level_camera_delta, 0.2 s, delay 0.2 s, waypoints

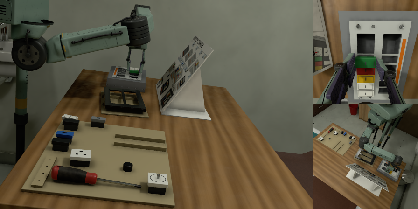R -48 370 1731, 0 100 0, -100 0 -3, 44. Base. Camera 454, 4 29 96, 99 -14 0

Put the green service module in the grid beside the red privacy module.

R500505500500499500489 B499500500
